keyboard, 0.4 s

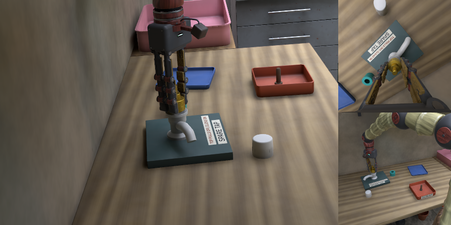R -27 449 1128, -1 100 1, -61 0 -79, 38. Camera 559, -4 39 92, 100 9 0

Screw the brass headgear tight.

> s1 e47 l1 x38
